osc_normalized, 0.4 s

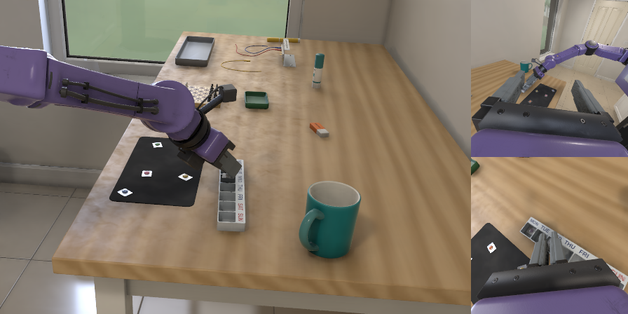R 723 11 43, 54 43 -72, 62 -78 0, 10. L 516 326 301, 27 -96 -7, -96 -27 -2, 94. Camera 641 -847 499, 9 89 -45, 100 -8 6

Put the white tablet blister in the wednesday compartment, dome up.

[-0.004, 0.003, -0.047, 0.000, 0.000, 0.000, 0.82, 0.000, 0.000, 0.000, 0.000, 0.000, 0.000, -1.00]
